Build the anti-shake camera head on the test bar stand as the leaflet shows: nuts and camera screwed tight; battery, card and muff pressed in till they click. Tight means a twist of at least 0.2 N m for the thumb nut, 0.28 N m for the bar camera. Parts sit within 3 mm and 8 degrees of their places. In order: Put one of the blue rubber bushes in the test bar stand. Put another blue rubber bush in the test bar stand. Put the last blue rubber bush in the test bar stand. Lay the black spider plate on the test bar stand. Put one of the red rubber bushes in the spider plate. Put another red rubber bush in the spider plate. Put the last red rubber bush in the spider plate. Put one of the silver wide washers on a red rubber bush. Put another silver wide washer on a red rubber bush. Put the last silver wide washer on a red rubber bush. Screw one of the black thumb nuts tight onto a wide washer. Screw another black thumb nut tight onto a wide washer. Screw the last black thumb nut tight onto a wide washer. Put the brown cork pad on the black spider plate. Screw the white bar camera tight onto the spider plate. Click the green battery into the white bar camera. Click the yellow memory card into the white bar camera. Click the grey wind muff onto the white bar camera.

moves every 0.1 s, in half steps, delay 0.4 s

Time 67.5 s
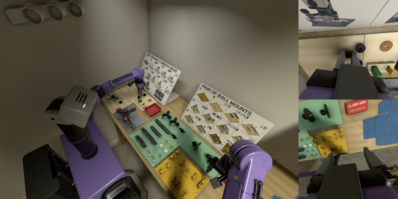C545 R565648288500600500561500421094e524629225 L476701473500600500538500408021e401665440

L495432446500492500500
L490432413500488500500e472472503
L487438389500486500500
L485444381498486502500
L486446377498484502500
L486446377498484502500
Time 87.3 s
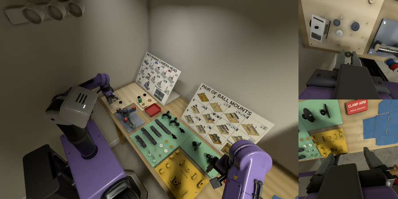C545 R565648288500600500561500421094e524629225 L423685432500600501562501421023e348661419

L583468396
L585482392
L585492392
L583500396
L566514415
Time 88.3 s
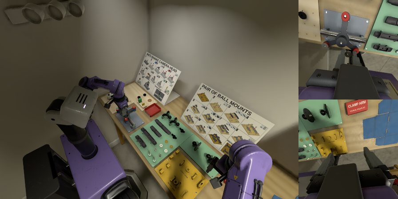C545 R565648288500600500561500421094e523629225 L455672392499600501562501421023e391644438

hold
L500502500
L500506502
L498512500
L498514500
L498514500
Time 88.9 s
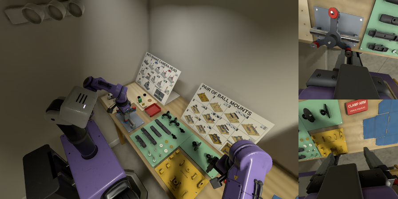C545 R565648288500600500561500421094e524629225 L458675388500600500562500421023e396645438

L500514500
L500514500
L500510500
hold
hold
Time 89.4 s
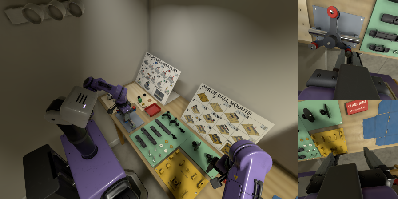C545 R565648288500600500561500421094e524629225 L458677388500600500562500421023e396646439

hold
L500500500500500500514
L500500500500500500510
hold
L500500500
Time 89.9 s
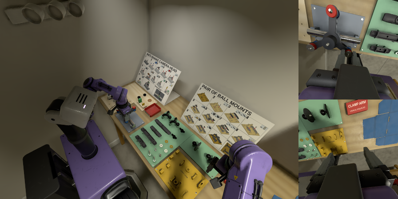C545 R565648288500600500561500421094e524629225 L458679388500600500562500421023e395647439

L498488504
L496464510
L483446531
L467446561e440494491
L450460588e412514488
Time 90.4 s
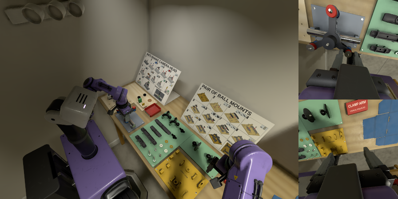C545 R565648288500600500561500421094e524629225 L458679388500600500562500421033e395647439

L441480607
L439502613
L439518613
L439532609
L439540607
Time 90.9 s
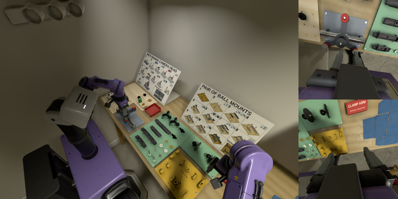C545 R565648288500600500561500421094e524629225 L453670396500600500562500421033e387646437

L439548607
L441550607
L441552607
L441552605
L443554601
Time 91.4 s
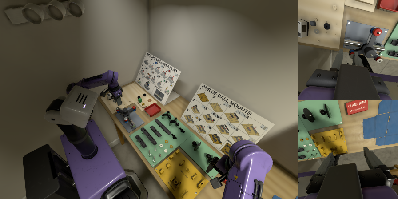C545 R565648288500600500561500421094e524629225 L440673420501600499561499421033e365654431

L448560592
L461564570
L478562541
L491548516
L498528504
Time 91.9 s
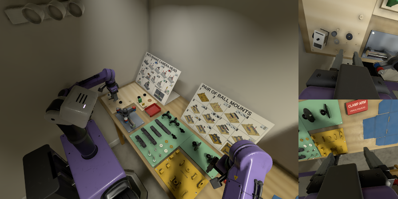C545 R565648288500600500561500421094e524629225 L428684443500600499562499421033e353660423

hold
hold
hold
hold
hold
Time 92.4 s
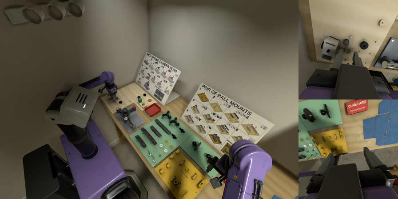C545 R565648288500600500561500421094e524629225 L423695452500600500562500421033e349662419

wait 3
L500514500
L498526500500502500500
L498530500e492498494
L498522500
L500512498
hold
L500502500
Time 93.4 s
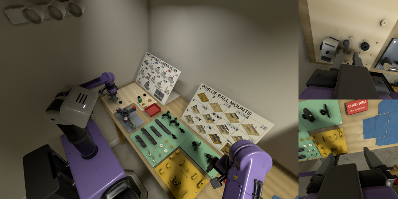C545 R565648288500600500561500421094e524629225 L423697452500600500561500421033e349663419

hold
hold
L500500500500500500487
hold
hold
hold
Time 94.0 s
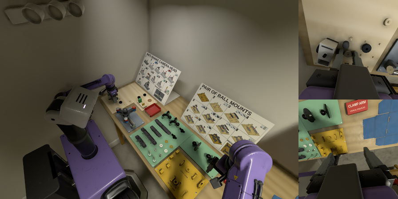C545 R565648288500600500561500421094e524629225 L423700452500600500561500421033e348662418

L500500500500500500496
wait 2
L506472494
L517448487
L542432466
L567434445
L587442430
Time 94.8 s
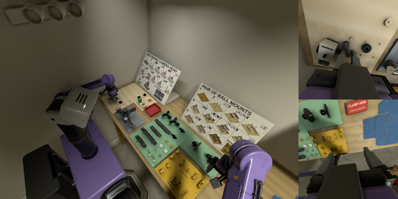C545 R565648288500600500561500421094e524629225 L423700451500600500561500421023e348662419

L596448424
L598452422
L596452422
L596452422
L596452422
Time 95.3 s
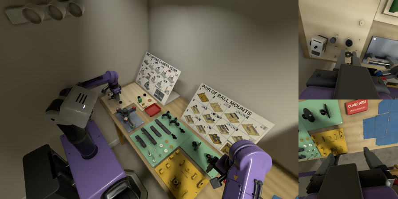C545 R565648288500600500561500421094e524629225 L435687442500600500561501421023e355659425

L598454420e611454529
L596462422e611458521
L579482438e591476514
L556504457
L529512475
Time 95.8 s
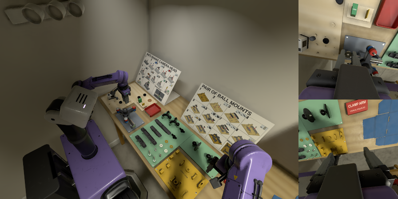C545 R565648288500600500561500421094e524629225 L455677425499600500561501421023e375651435

L512510491
hold
hold
hold
hold
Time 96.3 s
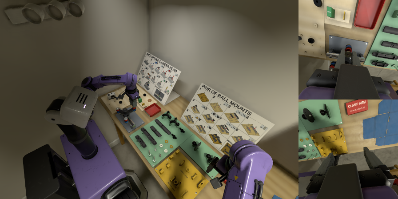C545 R565648288500600500561500421094e524629225 L469675414500600500561500421023e393646438

L498504500
L498508500
L498512500
L500514500
L500516500
L500516500
hold
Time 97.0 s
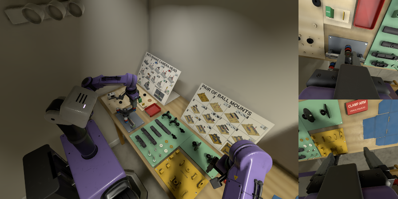C545 R565648288500600500561500421094e524629225 L469676414500600500561500421023e393647438

L500506500
hold
hold
L500500500
hold
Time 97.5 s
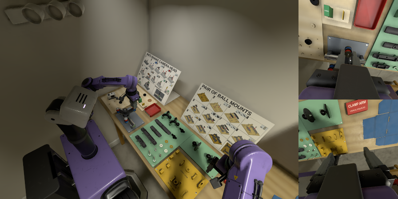C545 R565648288500600500561500421094e524629225 L469678414500600500561500421023e393648439

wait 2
L500500500500500500515
L500500500500500500510
L500498502
L494480506
L485462513
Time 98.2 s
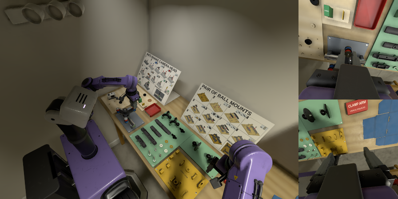C545 R565648288500600500561500421094e524629225 L469678414500600500561500421024e393648439

L462470536
L437492561500500500504
L420524580
L414544584
L416556584
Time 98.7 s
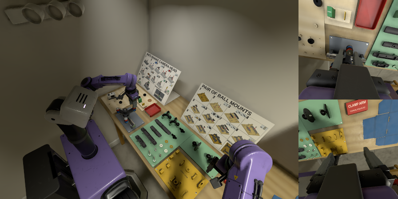C545 R565648288500600500561500421094e524629225 L468675416500600500561500421033e392646438

L418558582
L418560580
L418560578
L435558563
L454552544
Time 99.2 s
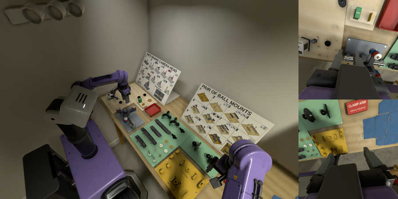C545 R565648288500600500561500421094e524629225 L451681432500600500561499421037e374652435

L477536523
hold
hold
hold
hold
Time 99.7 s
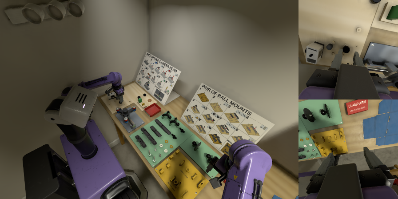C545 R565648288500600500561500421094e524629225 L437693446500600500561500421037e359658427

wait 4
L500518500
L500534500
L498540500
L498532500
L498520502
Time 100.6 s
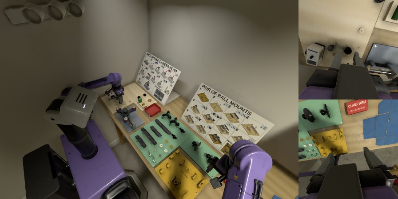C545 R565648288500600500561500421094e524629225 L437695447500600500561500421037e357659427

L500508500500498500500
hold
hold
L500500500
L500500500500500500485
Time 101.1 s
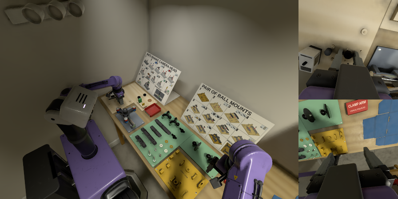C545 R565648288500600500561500421094e524629225 L436701447500600500561500421037e356659426

hold
hold
hold
L500500500500500500495
hold
hold
